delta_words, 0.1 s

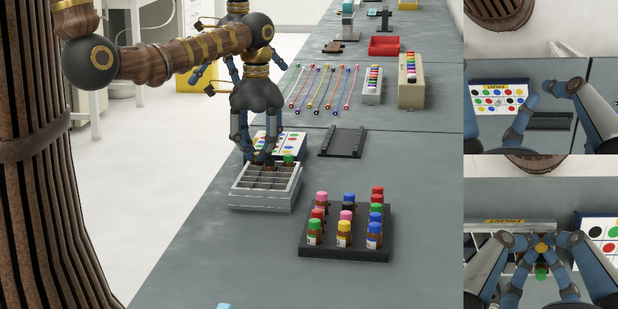R 47 550 1705, 0 100 0, 84 0 54, 16, tips 0 -17 179, 19 0 178, 0 19 179, -18 0 179. L 13 452 2037, 1 100 0, -53 0 85, 12, tips 0 16 179, 146 0 158, 0 -16 179, -146 0 158. Camera 625, -1 31 95, 100 2 0

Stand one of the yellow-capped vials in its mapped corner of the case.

R right 0 ccw 1 close 14t500506497i491500495m500491495r509500495 L right 0 close 1t500500500i500500500m500500500r500500500
